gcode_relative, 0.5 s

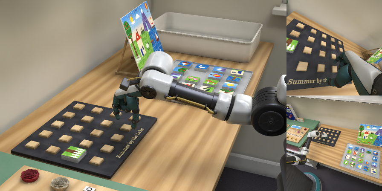R 562 -353 65, 2 0 -100, 82 -58 1, 36, tips 15 12 125, 16 82 125, 6 43 74, -9 40 66, -21 39 59. Base. Camera 311 794 686, 16 -90 -42, -98 -19 3

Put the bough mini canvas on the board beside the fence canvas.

G91 G1 X-88.6 Y-117.6 Z-0.2 A0.4 B0.4 C-20.2 S35.6
